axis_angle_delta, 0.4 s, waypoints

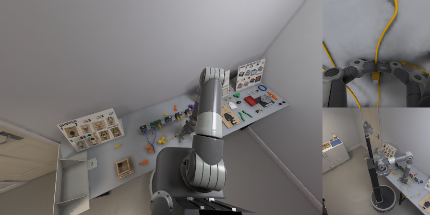R 426 -83 3, 0 1 -100, -57 82 1, 0, tips 0 -12 157, 30 118 162, 0 10 159, -30 118 162. Base. Camera 10 159 1043, 56 2 -83, 4 -100 0

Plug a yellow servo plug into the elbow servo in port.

position: 0.1 -0.1 -0.2; rotation: -0.85 -0.53 -0.04 1.0; thumb: 0.0 0.6 -0.3; index: 0.0 0.8 -0.8; middle: 0.0 -0.9 -0.5; ring: 0.0 0.9 -0.8
base: 0.0 0.0 0.0
